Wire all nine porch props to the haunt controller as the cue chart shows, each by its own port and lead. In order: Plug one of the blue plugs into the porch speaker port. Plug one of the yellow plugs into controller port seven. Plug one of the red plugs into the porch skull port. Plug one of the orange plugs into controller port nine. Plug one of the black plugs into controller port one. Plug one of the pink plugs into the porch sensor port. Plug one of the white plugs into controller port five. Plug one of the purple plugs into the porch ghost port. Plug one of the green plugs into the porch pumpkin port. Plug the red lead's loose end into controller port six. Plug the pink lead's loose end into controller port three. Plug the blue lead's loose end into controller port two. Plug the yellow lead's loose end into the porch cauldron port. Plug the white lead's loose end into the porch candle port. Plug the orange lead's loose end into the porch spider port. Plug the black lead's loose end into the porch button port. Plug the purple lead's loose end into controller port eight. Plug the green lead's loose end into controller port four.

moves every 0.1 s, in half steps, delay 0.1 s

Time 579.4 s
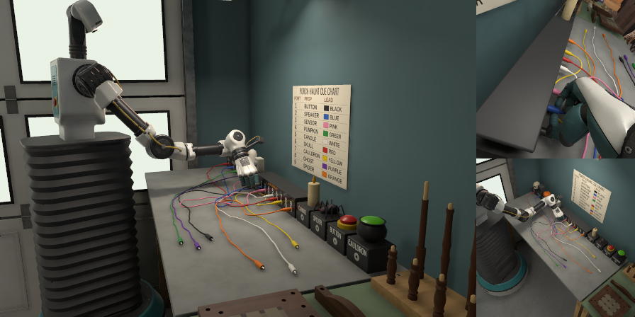C511 R514605601524597509521504402005t517531607i518560608m507543574r490540566l479539559e420559598

Rt500503500i500500499
Rt500499500i500499499
Rt501508495i502490494m499500499r500501499l500500499
Rt501505496i502491495m500500497r500501498l500500498
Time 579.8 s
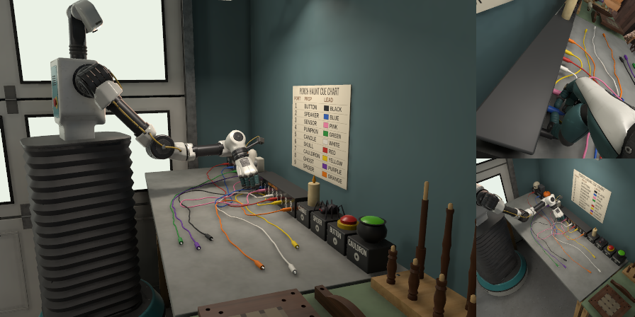C511 R514605600523597509520504402000t518535606i518557608m507543574r490540566l479539559e420559597

Rt501507496i502490495m500500497r500500497l500500497
R499500503498504501500t500508496m500500497r500500497
R501500506498512501500i501490495
R504500507500518500500t501509496i501489494m500501498l500501499
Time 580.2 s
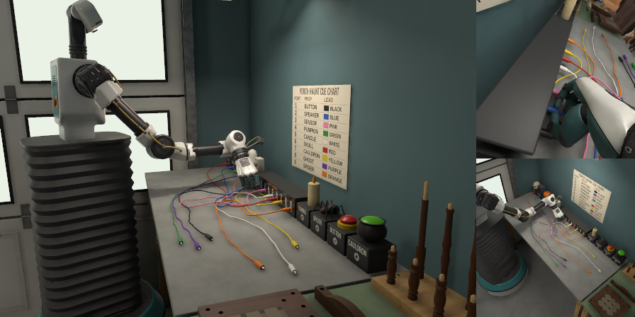C511 R514605600523597508520504402000t518535606i520556608m506543570r490540563l479539557e420559598

R505500509500518500500
R508500509500512500500t503510495i501487492r500501499l500500499
R511500510
R510500508t504511495i500486491m500500499r500501499
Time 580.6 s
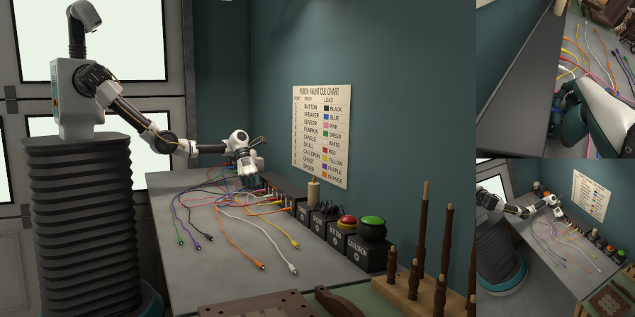C511 R514605601524597506510504401000t516536605i521556609m506544569r490541561l478540556e423555601

R507498508499502498500t505512494i504485490l500500499
hold
R506500510t506513494i504484489m500500499r499500499
R507502512
R508506509t506514493i504482488r500500499l501501499
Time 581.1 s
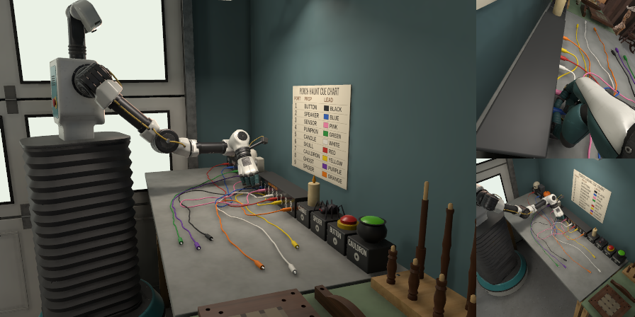C511 R515605601524597506509504400000t515536605i518557609m506544567r490542560l478540554e424554602

R510506505t505514492
R511504503
R512502504t505515491i504481486m500500499r500500499
R511502507
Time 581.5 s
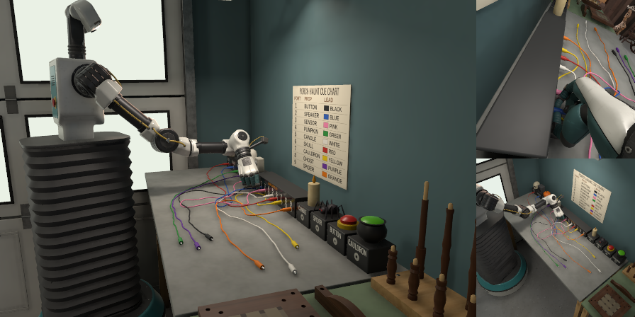C511 R515605601524597506509504400000t514537605i518557610m506544567r490542559l479541554e425554602

R510502508t506516490i505480485
hold
Rt507517490i505479484m500500499r500500499l500500499
hold
Rt507518489i505478483
Rt506514492i504482488
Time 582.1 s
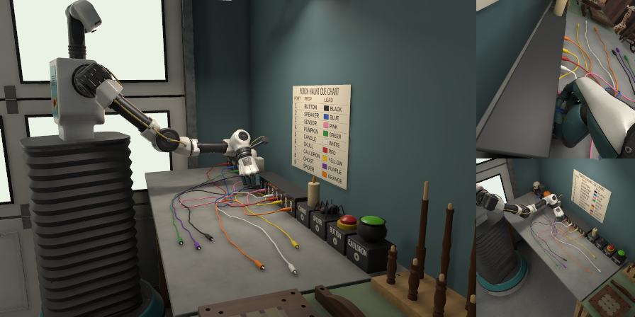C511 R516605601524597506508504400000t513537605i518557610m507544565r490542558l479541552e425553602

R503502505498492501500t502505498i501493497
R499502503498484501500t500499500i500501500
R496502500497482499500t500496501i500503500
R493502500497484499500t499494501i499505500
R490502499498486501500t501490501i499508498m500499504r500500502l500499503
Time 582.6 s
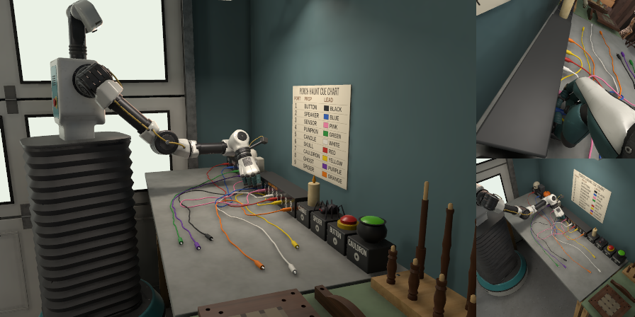C511 R516605602523597508516504401000t513536605i518559610m507544565r490542558l479541552e423556600

R488502500498490501500t503489502m500500506l500499504
R485494498t503488503i499507499m500500506r500497504l500499502
R482484497t503491503i499505500m500500505r500497504l500500502
R474474492t502495501
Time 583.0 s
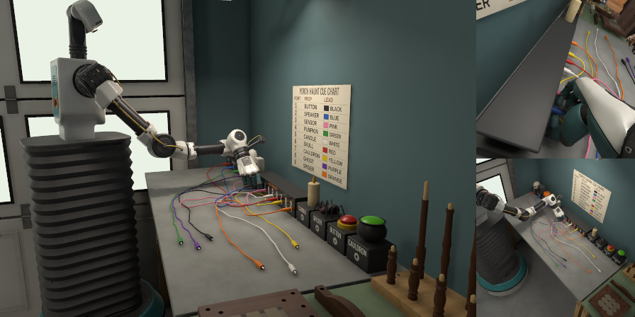C511 R515604601523597509523504403012t517527606i518565607m507544571r490541561l478540556e421558598

R469470491t501504500i500500501r500500502
R452472487t499506499i500497501l500500502
R444476485t499506499r500501501
R445480486r500501501
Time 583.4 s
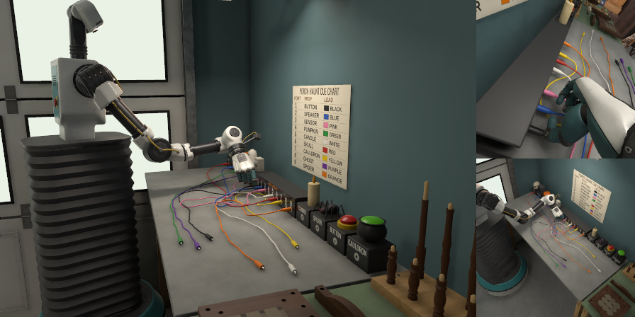C511 R509600599523597509523503403013t518527607i517567608m507543574r490539564l478540557e416562595

R459484490r500501502l501499501
R476490496
hold
hold
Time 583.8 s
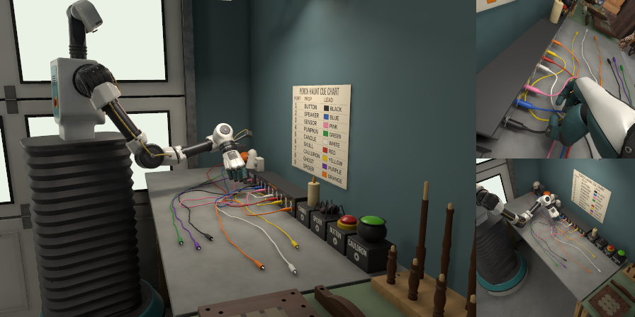C511 R501597597523597508523503403009t517530606i517565608m507543574r490540566l479539559e410567590

hold
R486496497500508500500t499493501i499506500
R473496490500516500500
R461496486501524502500t499494500
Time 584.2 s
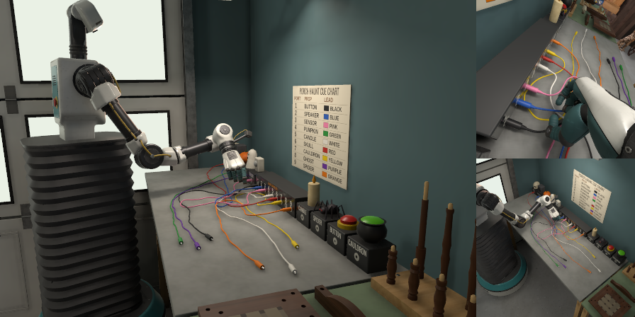C511 R501597597523597508521503402012t517528606i517566608m507543574r490540566l479539559e410567590

R459496485501526502500
R465496488501524502500
R474498492500518500500
R484498496500510500500
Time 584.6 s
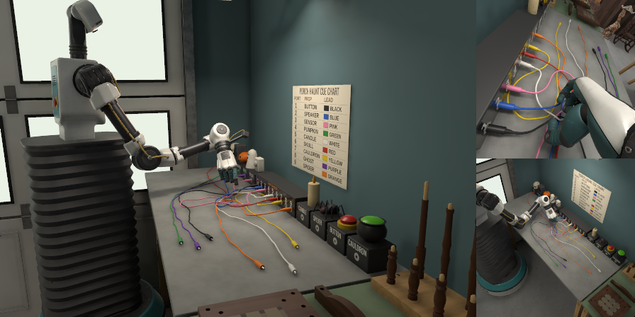C511 R494597594523597505507504400020t516522607i517571608m507543574r490540566l479539559e408568590

hold
hold
hold
B500498499
B500493496
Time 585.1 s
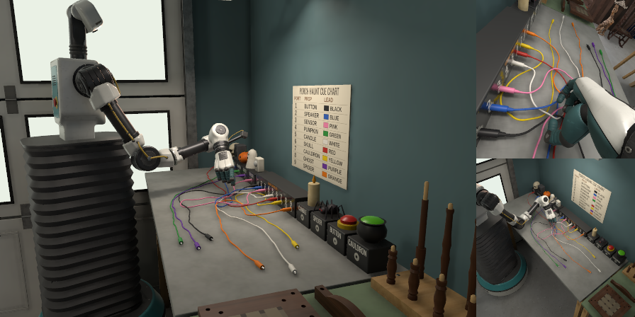C511 R492598593523597504501504400020t516522606i517571608m507543574r490540566l479539559e407569590

B501485493
B501476489
B501469485
B502462481
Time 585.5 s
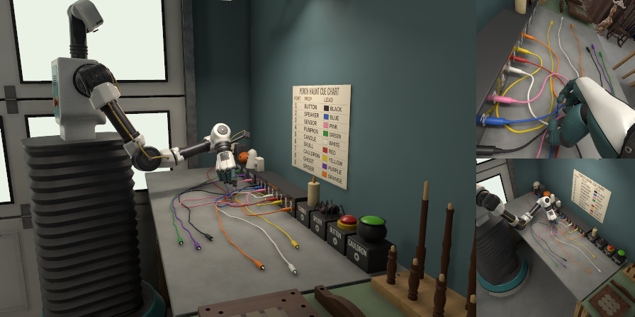C511 R494597586523597503499504400020t516522606i517571608m507543574r490540566l479539559e410569584

B502456477
B502450475
B501447474
B501444472
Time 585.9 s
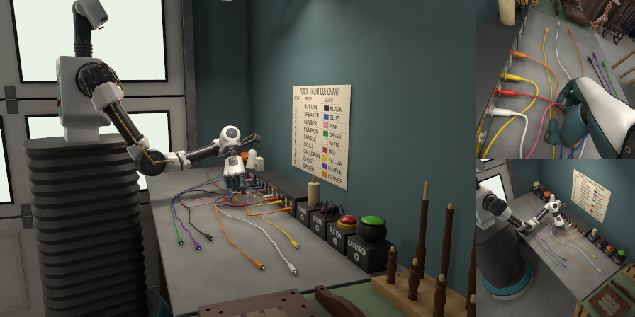C511 R503598562523597502493504400020t516522606i517571608m507543574r490540566l479539559e418569565

B501442471
B502441470
B502443471
B502444472
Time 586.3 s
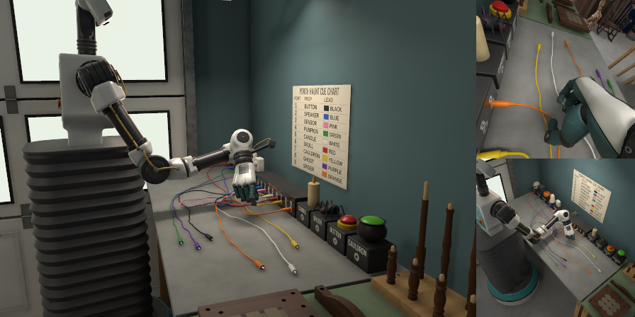C511 R512598528524597500484504401020t516522606i517571608m507543574r490540566l479539559e427569538

B502447474
B502452476
B501457478
B501462481
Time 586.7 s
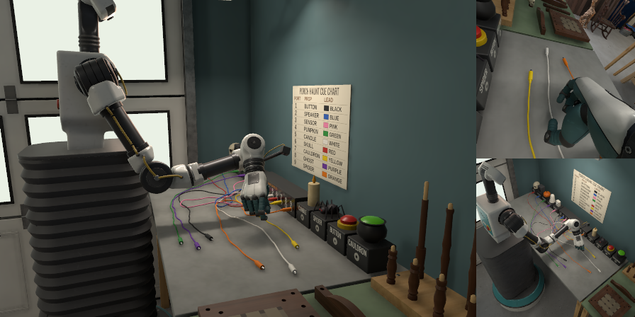C511 R517598496523597499477504403020t516522606i517571608m507543574r490540566l479539559e434569514

B501469485
B501477489
B501485492
B500493496
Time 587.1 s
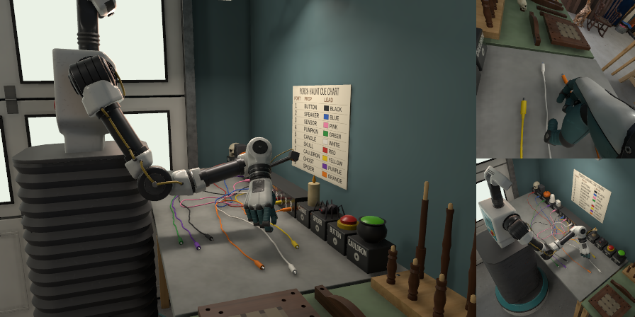C511 R519598477523597497472504404020t516522606i517571608m507543574r490540566l479539559e437569498

hold
hold
hold
hold
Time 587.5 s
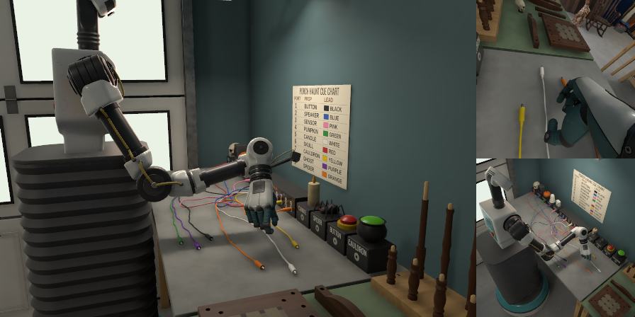C511 R519597475523597497472504404020t516522606i517571608m507543574r490540566l479539559e437569496

R518504503498512501500
R539508511497522499500
R558512519496532500500
R561514520496534500500
